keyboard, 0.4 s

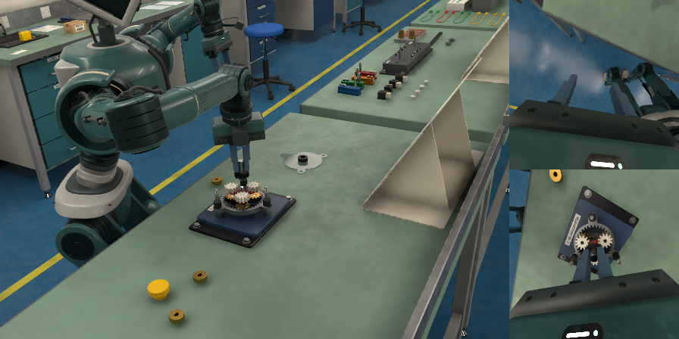R -65 539 1051, -1 99 11, 99 -1 15, 13. L -121 483 1574, 19 98 -8, -38 0 -93, 61. Base. Camera 669, -3 46 89, 100 6 0

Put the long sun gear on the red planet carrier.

R> a1 f13 s6 x4
